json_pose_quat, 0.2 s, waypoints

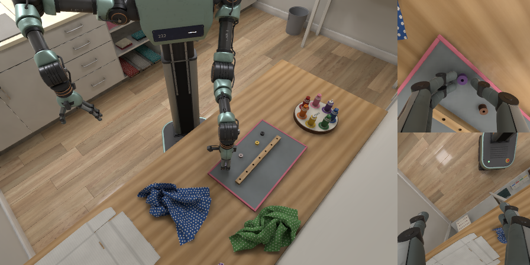R 415 -456 271, 0 0 -100, 0 100 0, 126, tips 0 -75 146, 12 74 147, -12 74 147. L 592 127 35, 0 0 -100, -98 22 0, 25, tips 0 21 145, 12 -20 147, -12 -20 147. Base. Camera 1172 -56 1056, -60 7 -80, 16 99 -3
{"right": {"position": [0.415, -0.456, 0.271], "rotation": [0.001, 0.000, -1.000, -0.001], "gripper": 0.126, "thumb": [0.000, -0.075, 0.146], "index": [0.012, 0.074, 0.147], "middle": [-0.012, 0.074, 0.147]}, "left": {"position": [0.592, 0.127, 0.035], "rotation": [0.001, -0.626, 0.779, 0.001], "gripper": 0.025, "thumb": [0.000, 0.021, 0.145], "index": [0.012, -0.020, 0.147], "middle": [-0.012, -0.020, 0.147]}, "base": [0.000, 0.000, 0.000]}

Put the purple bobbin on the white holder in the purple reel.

{"right": {"rotation": [0.001, 0.000, -1.000, 0.000]}, "left": {"position": [0.592, 0.128, 0.028], "rotation": [0.002, -0.627, 0.779, 0.000], "gripper": 0.015, "thumb": [0.000, 0.016, 0.145], "index": [0.012, -0.015, 0.147], "middle": [-0.012, -0.016, 0.147]}}
